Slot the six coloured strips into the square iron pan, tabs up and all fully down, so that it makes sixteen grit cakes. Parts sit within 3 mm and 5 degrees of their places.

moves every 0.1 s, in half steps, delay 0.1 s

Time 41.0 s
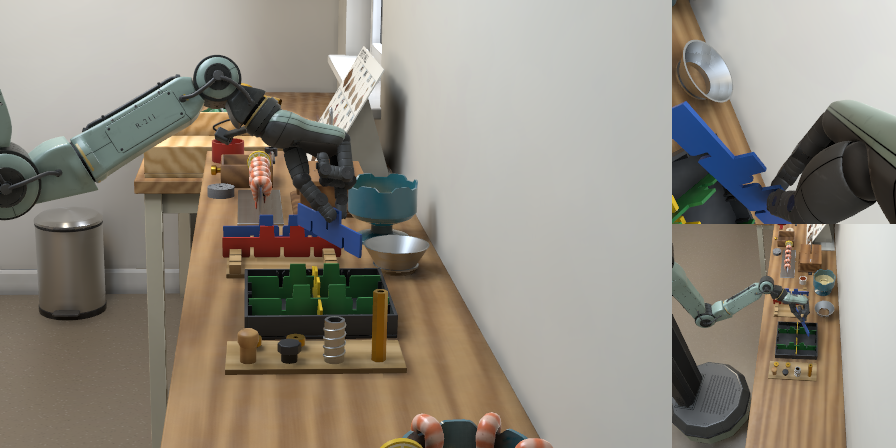C516 R500610658529586458594483531000t519546648i522563650m508554576r486551568e382595639

R519506468500536500500
R519510466500536500500
R519514464500532500500
R518520462500524500500
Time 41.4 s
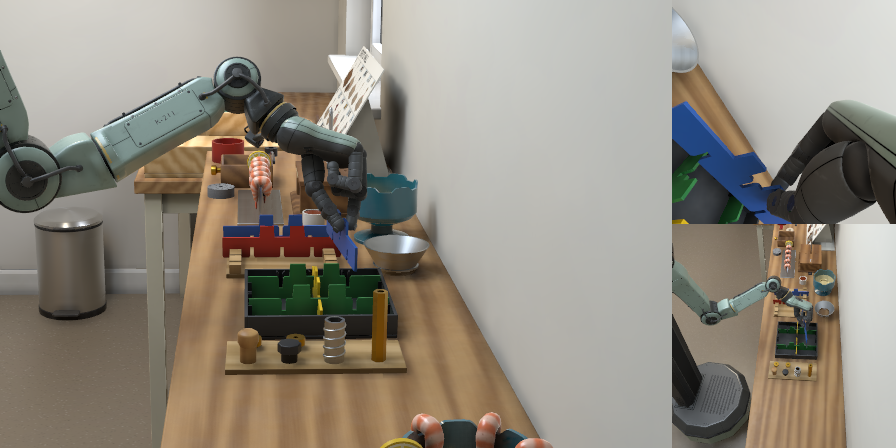C516 R504612652518586452598483508000t519546648i522563650m508554576r486551568e387593642

R515524466500514500500
R508522479500506500500
R503514492
R500506498
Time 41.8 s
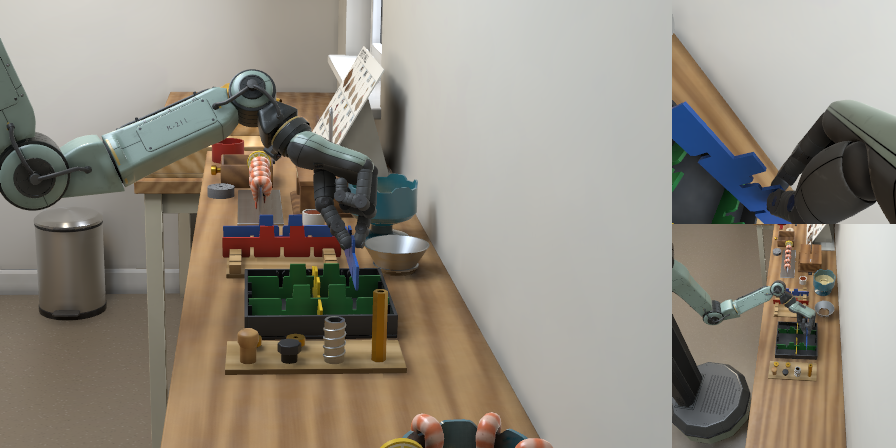C516 R506617645513586451599484498000t519546648i522563650m508554576r486551568e390592641

hold
hold
R502510500
R502522498498500498500
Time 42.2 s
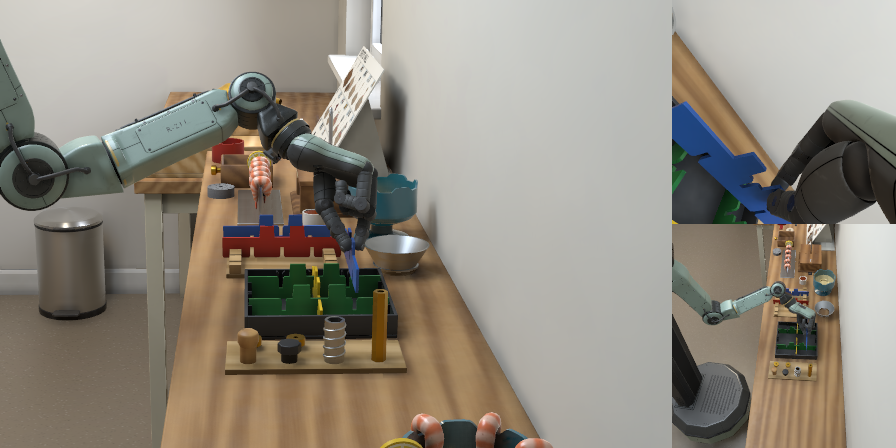C516 R506618645514586451599483499000t519546648i522563650m508554576r486551568e390593641

R502528498
R500530500
R500526500
R500524500
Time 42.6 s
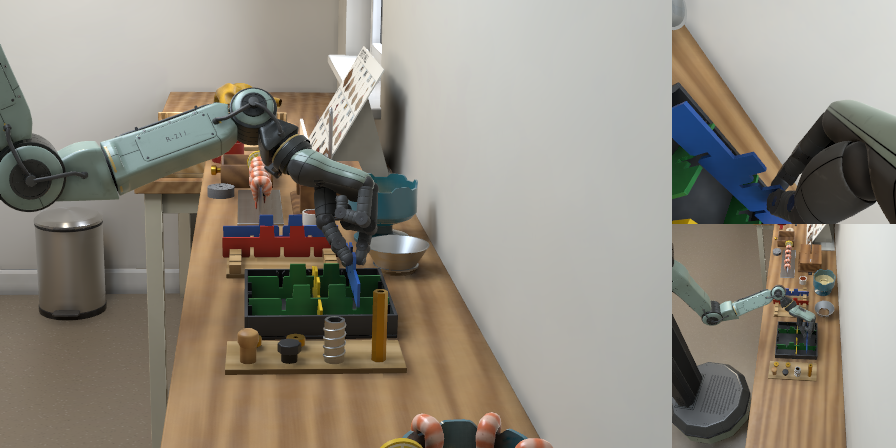C516 R507624645514585450599483499000t519546648i522563650m508554576r486551568e389593641

R500522500
R498524500
R498524500
R498522502
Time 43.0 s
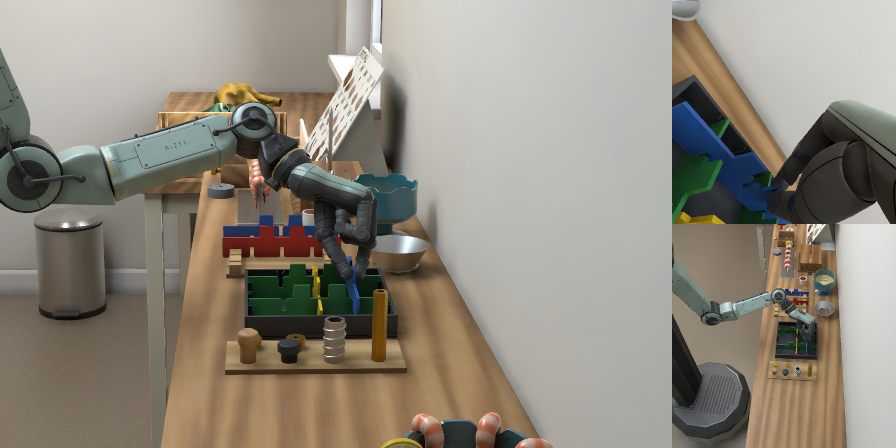C516 R506630645514585450598483499000t519546648i522563650m508554576r486551568e388593641

R500520500
R500514500
R500508500t503512496i502489496
hold
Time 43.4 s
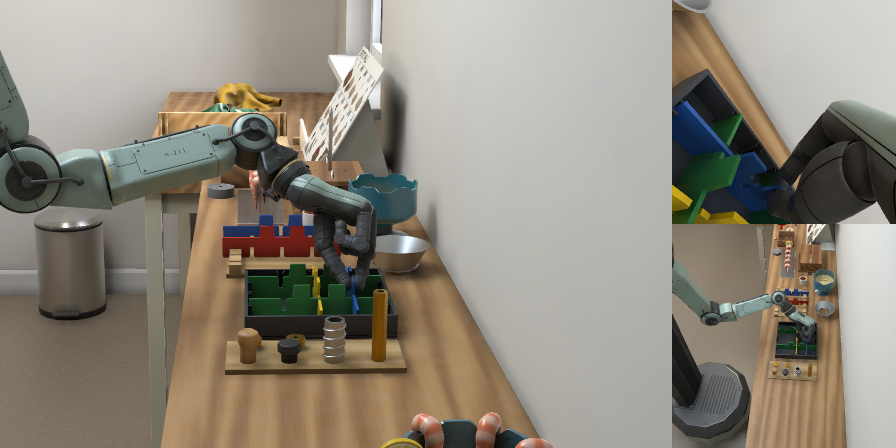C516 R506633645514585450598483499000t519546648i522563650m508554576r486551568e387593641

hold
Rt502506498i501494498
R500500500t499500500i499500500
Rt500499500i500501500
hold
Rt500499500i500501500
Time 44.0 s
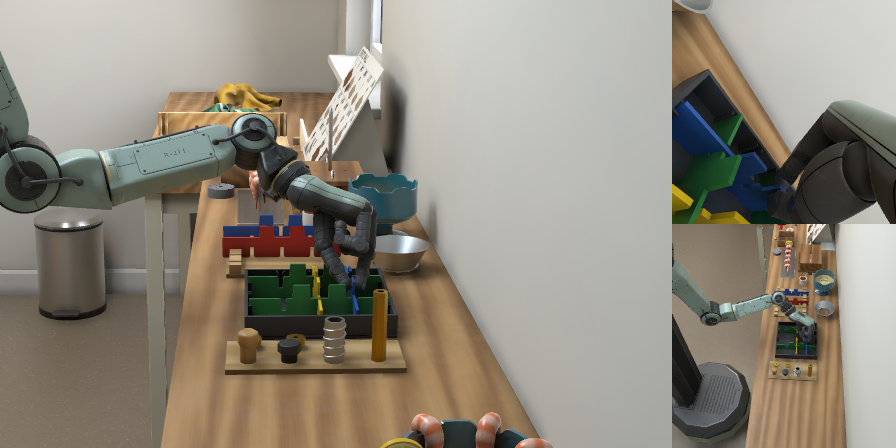C516 R506633645514585450598483499000t519544648i522565651m508554576r486551568e387593641

hold
Rt500495500i499505500m500500501r500500501
Rt501494500i499508499m500500502r500498505
Ri499506499m500499508r500499506
Rt500499500m500499506r500499506
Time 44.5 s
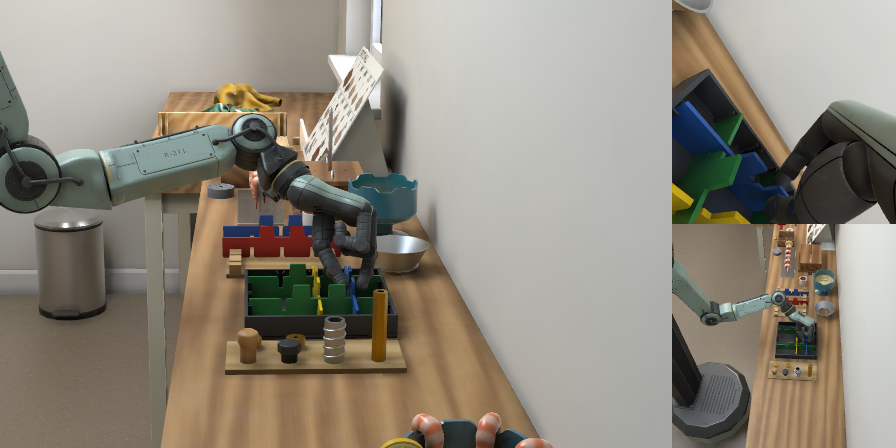C516 R506633645514585450598483499004t520539648i521571650m508553579r487550572e387593641

R500494502m500499509r500499506
R500486504t500502500m500500506r500499506
R497476514m500500506r500499504
R491466529500498500500
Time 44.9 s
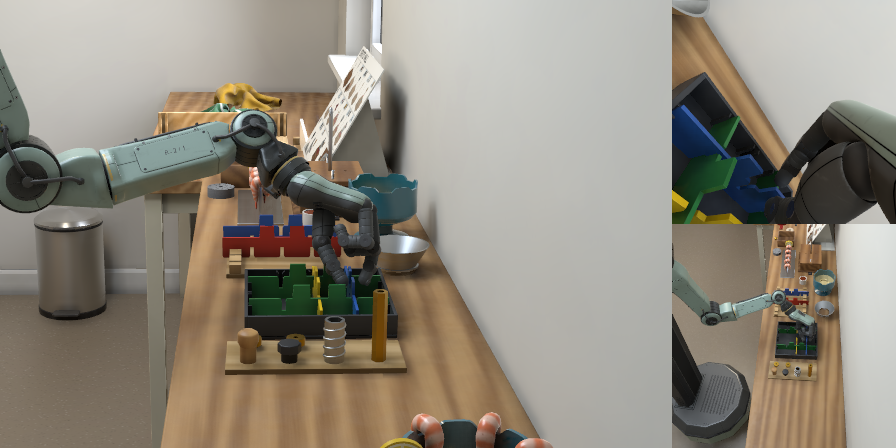C516 R506631646514585450598483499003t519540648i521572650m508552587r487549578e388593641

R485464548500488500500
R478470564500476500500
R476478567500468500500
R478484562500466500500
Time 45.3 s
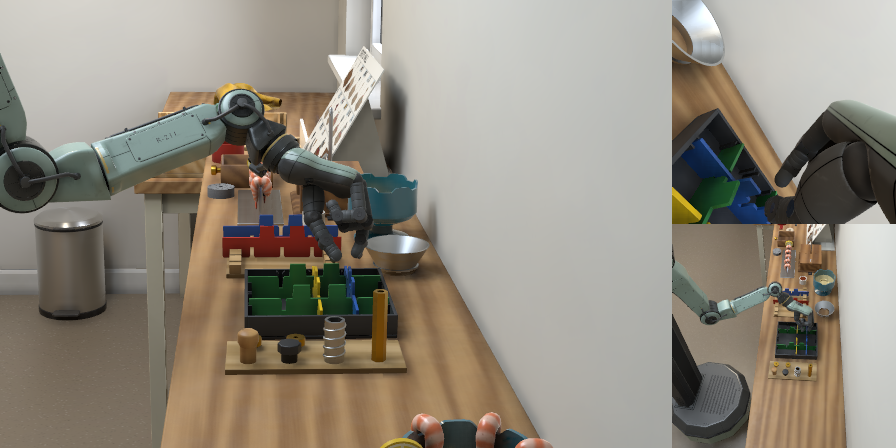C516 R503624658521585452598482511003t519540648i521572650m508552589r487549579e386594642

R479488556500464500500r500500501
R481490554500462500500
R481492554500462500500
R481492556500464500500
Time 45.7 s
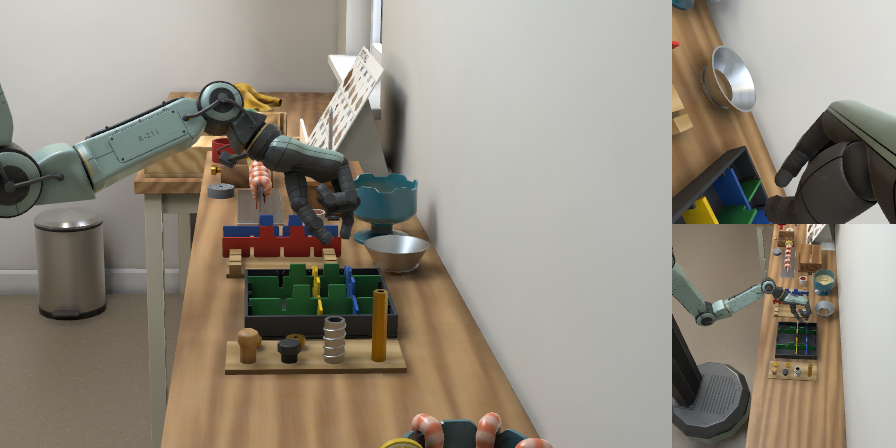C516 R499621672535585460589483541003t519540648i521572650m508552589r487549580e379595640

R482492558500464500500
R480494558500464500500
R480492558500464500500
R480494560500462500500
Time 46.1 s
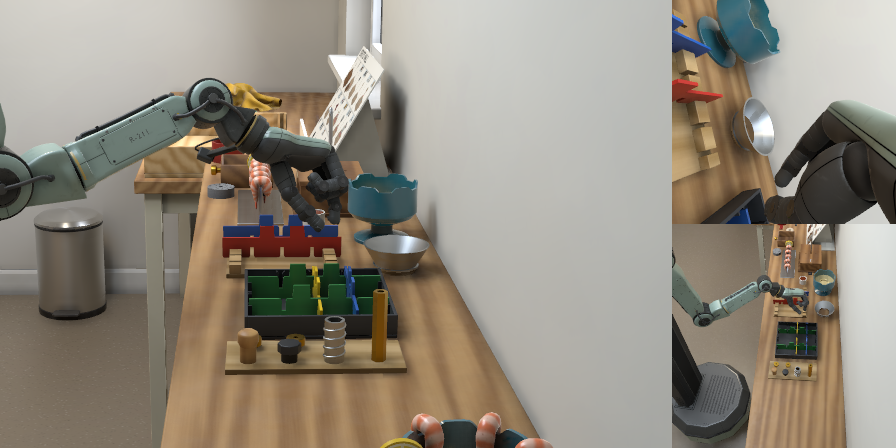C516 R495619684543584469577483561003t519540648i521572650m508552589r487549580e377596640

R482494560500462500500
R482496560500464502500
R482496560500464502500
R482496558502462500500
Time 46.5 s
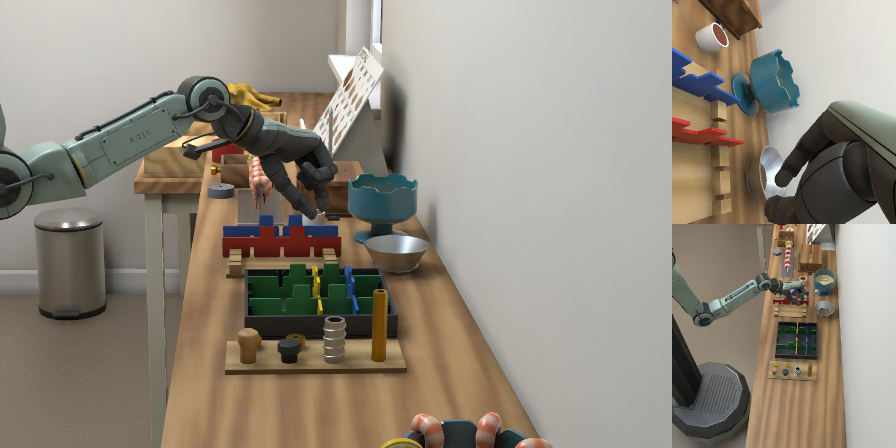C516 R491618698550584481557484580003t519540648i521572650m508552589r487549580e376596640

R483496556502462500500
R483496554500464500500
R485498552500464500500
R485502552500462500500
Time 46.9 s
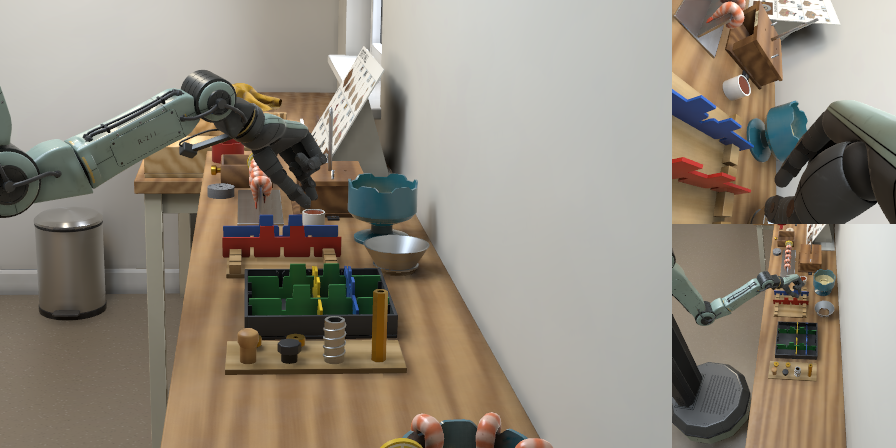C516 R487617711554584496533484593003t519540648i521572650m508552589r487549580e379595642

R485502556502462502500
R482506562502464502500
R482514562500472500500
R484526558500484500500
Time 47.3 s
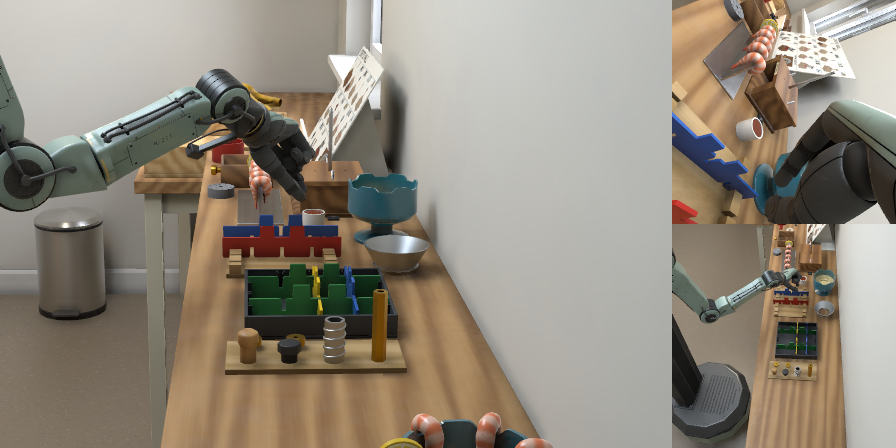C516 R483618725554584511506484598003t519540648i521572650m508552589r487549580e383594645

R488528541500492502500
R494524521
R499518506
R500508498502500500500
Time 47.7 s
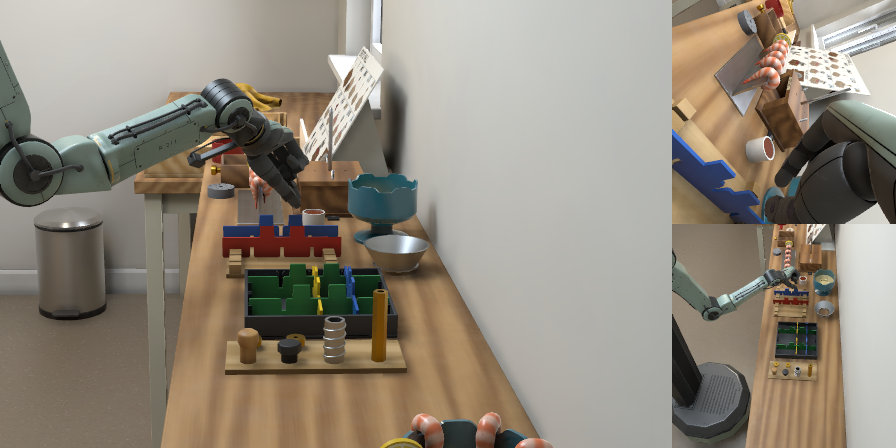C516 R481624733552584513501484599003t519540648i521572650m508552589r487549580e385593648

hold
hold
hold
R500510500
